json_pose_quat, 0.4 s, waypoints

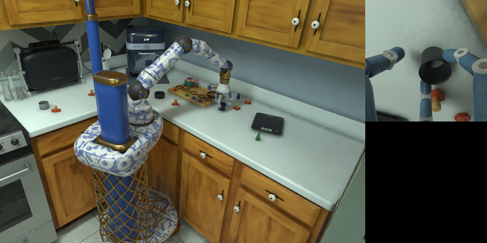R 488 -345 43, 0 0 -100, 100 -3 0, 57, tips 0 -42 147, 30 17 147, -29 16 147. Base. Camera -1049 -700 795, 81 32 -50, 40 -92 4
{"arm": {"position": [0.488, -0.345, 0.043], "rotation": [0.001, 0.719, 0.695, -0.002], "gripper": 0.057, "thumb": [0.000, -0.042, 0.147], "index": [0.030, 0.017, 0.147], "middle": [-0.029, 0.016, 0.147]}, "base": [0.000, 0.000, 0.000]}

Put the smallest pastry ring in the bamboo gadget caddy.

{"arm": {"position": [0.506, -0.332, 0.078], "gripper": 0.042, "thumb": [0.000, -0.042, 0.146], "index": [0.022, 0.017, 0.145], "middle": [-0.021, 0.016, 0.145]}, "base": [0.000, 0.000, 0.001]}
